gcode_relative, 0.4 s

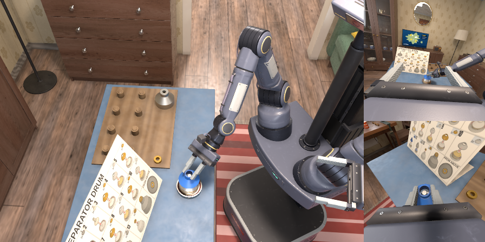R 536 -27 110, 75 27 -61, 34 -94 0, 31. L 300 288 412, 77 -64 -7, -63 -77 8, 110. Base. Camera 816 534 1213, -25 -57 -78, -91 41 0

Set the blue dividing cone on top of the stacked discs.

T1 G91 G1 X0.1 Y-0.1 Z-25.2 A0.0 B0.0 C0.0 S22.0
T2 G91 G1 X0.3 Y-0.1 Z-0.1
